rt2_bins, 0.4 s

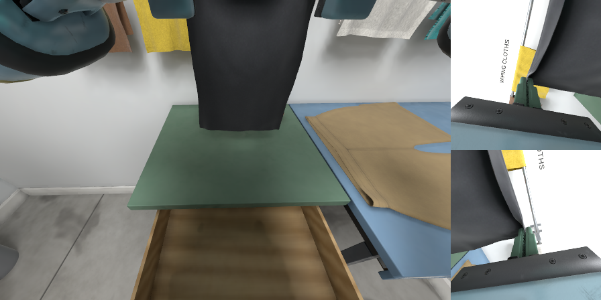R 602 -149 1193, 100 2 -1, 1 -1 100, 3. L 597 63 1194, 100 0 -1, -1 -1 -100, 2. Base. Head 0 45. Camera 241 0 1155, 71 0 -71, 0 -100 0

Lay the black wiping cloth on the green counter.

0 145 138 128 127 161 128 249 144 137 128 128 161 128 249 128 128 128 128 128
